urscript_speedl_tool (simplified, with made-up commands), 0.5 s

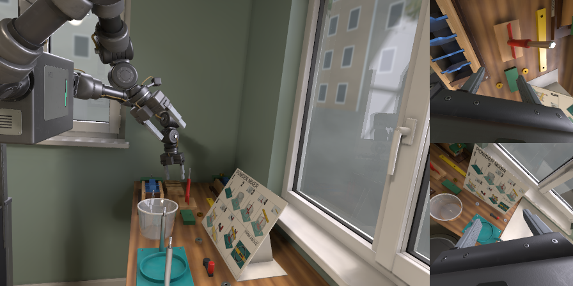R -127 117 869, 65 70 28, 73 -50 -46, 90. L -158 414 1358, 20 98 5, 95 -18 -27, 70. Base. Camera 580, 2 16 99, 100 -10 0

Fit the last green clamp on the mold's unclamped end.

right: speedl(in_tool([0.000, 0.000, 0.000, 0.00, 0.00, 0.00]), a=5)
right: rq_move(47)
left: speedl(in_tool([-0.147, 0.143, 0.140, 0.33, -0.10, -0.81]), a=5)
left: rq_move(92)
set_base([0.000, 0.000, 0.000])
